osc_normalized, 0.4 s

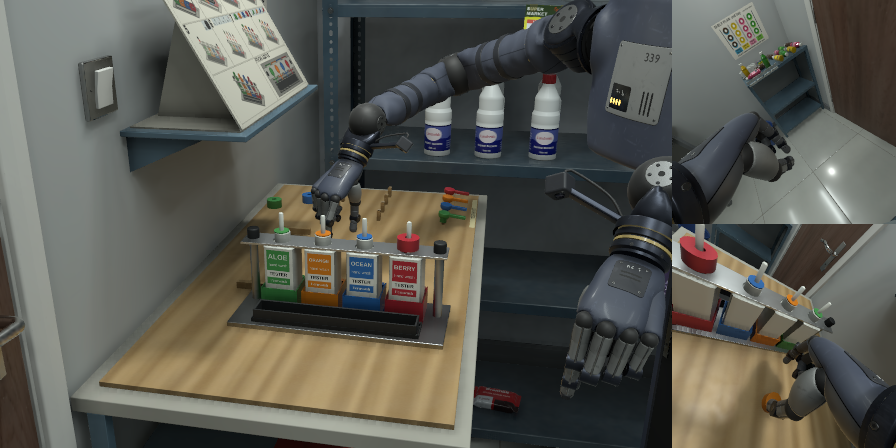R 511 -300 105, 0 0 -100, 83 55 0, 41, tips 14 8 124, 16 85 125, 6 44 74, -10 40 66, -21 39 60. L 499 409 203, 24 -5 -97, -69 -71 -14, 0, tips 15 -37 124, 17 -57 126, 6 -44 74, -10 -40 66, -21 -39 60. Base. Camera 915 931 610, -29 -89 -35, -95 31 -1

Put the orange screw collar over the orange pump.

[0.034, -0.230, -0.263, 0.007, -0.001, 0.264, 0.14, 0.000, 0.000, 0.000, 0.000, 0.000, 0.000, 0.000, 0.000, 0.000, 0.000, 0.000, 0.000, 0.000, 0.000, 0.000, 0.000, 0.000, 0.000, 0.000, 0.000, 0.000, 1.00, 0.000, 0.000, 0.000, 0.000, 0.000, 0.000, 0.000, 0.000, 0.000, 0.000, 0.000, 0.000, 0.000, 0.000, 0.000, 0.000, 0.000, 0.000]
